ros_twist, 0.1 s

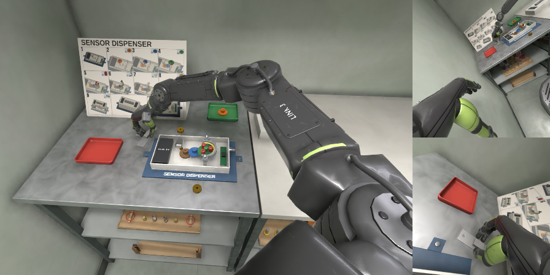R 658 -184 818, 2 1 -100, 81 59 2, 19, tips 15 30 124, 24 64 126, 6 64 125, -10 43 56, -22 41 51. L 268 415 1075, 0 0 -100, -85 53 0, 96, tips 15 12 123, 21 -106 124, 4 -106 125, -13 -107 122, -28 -104 102. Base. Head -36 45. Camera 88 -46 1341, 57 -41 -71, -59 -81 0

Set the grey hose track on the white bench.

right_twist: {linear: {x: 0.000, y: 0.000, z: 0.000}, angular: {x: 0.00, y: 0.00, z: 0.00}}
right_gripper: {position: 0.019}
right_thumb: {thumb_x: 0.000, thumb_y: 0.000, thumb_z: 0.000}
right_index: {index_x: 0.000, index_y: 0.000, index_z: 0.000}
right_middle: {middle_x: 0.000, middle_y: 0.000, middle_z: 0.000}
right_ring: {ring_x: 0.001, ring_y: -0.007, ring_z: 0.022}
right_little: {little_x: -0.002, little_y: -0.011, little_z: 0.017}
left_twist: {linear: {x: 0.000, y: 0.000, z: 0.000}, angular: {x: 0.00, y: 0.00, z: 0.00}}
left_gripper: {position: 0.096}
left_thumb: {thumb_x: 0.000, thumb_y: 0.000, thumb_z: 0.000}
left_index: {index_x: 0.000, index_y: 0.000, index_z: 0.000}
left_middle: {middle_x: 0.000, middle_y: 0.000, middle_z: 0.000}
left_ring: {ring_x: 0.000, ring_y: 0.000, ring_z: 0.000}
left_little: {little_x: 0.000, little_y: 0.000, little_z: 0.000}
cmd_vel: {linear: {x: 0.000, y: 0.000}, angular: {z: 0.00}}
head: {pan: 0.00, tilt: 0.00}
